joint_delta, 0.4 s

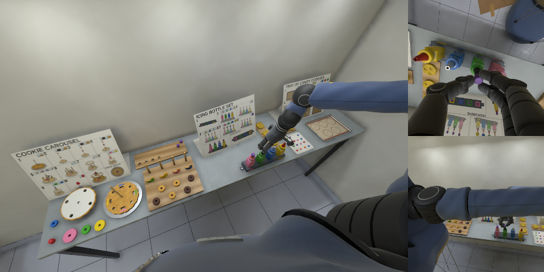R joints 99 79 -122 124 -62 -14 21, 543 -486 165, 11 4 -99, -33 94 0, 6, tips 0 -13 176, 15 15 177, -15 15 177. Torso joints 873. Base. Head -15 50. Camera 137 -21 885, 61 -16 -77, -26 -97 0

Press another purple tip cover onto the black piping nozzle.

R483495497488519494489494t500517492i500487494m500485494 B500500500 E501500
